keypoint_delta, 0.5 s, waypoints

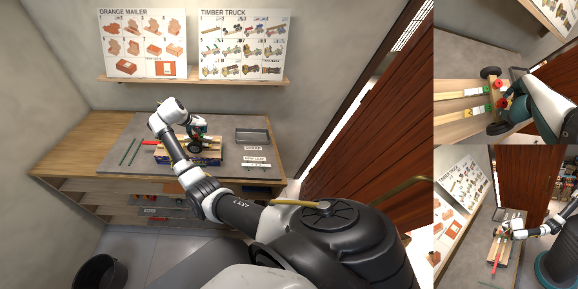R -96 501 544, -1 100 -1, 66 1 75, 13, tips 14 26 124, 15 66 126, 6 43 73, -9 40 65, -22 39 59. Base. Head -33 46. Camera 689, 0 72 69, 100 0 0

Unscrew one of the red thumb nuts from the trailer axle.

R499500500514500508488500493t502516496i502484495m500500498r500500499l501500499 B500500500
